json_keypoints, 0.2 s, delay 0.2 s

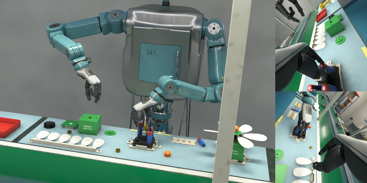R 406 -238 203, 0 0 -100, 47 88 0, 16, tips 15 25 124, 15 68 126, 6 44 74. L 346 -29 85, 1 -2 -100, -46 89 -2, 4, tips 15 -33 124, 16 -61 125, 7 -44 63. Base. Camera 2046 339 810, -93 -21 -31, -24 97 5
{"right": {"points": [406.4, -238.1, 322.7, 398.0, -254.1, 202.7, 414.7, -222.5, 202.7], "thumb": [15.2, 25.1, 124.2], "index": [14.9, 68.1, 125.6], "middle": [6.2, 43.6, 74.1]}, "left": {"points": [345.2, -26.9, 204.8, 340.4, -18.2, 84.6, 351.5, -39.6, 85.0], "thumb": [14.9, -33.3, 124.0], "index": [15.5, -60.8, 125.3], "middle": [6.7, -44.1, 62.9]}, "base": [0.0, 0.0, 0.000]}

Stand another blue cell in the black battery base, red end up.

{"right": {"points": [406.4, -238.1, 322.7, 398.1, -253.9, 202.7, 414.6, -222.7, 202.7], "thumb": [15.4, 24.5, 124.2], "index": [14.7, 67.9, 125.6], "middle": [6.1, 43.1, 74.2]}, "left": {"points": [345.0, -27.3, 192.5, 341.1, -20.4, 72.3, 350.3, -38.1, 72.7], "thumb": [16.5, -46.2, 120.1], "index": [17.5, -48.2, 121.2], "middle": [6.6, -44.1, 62.8]}}
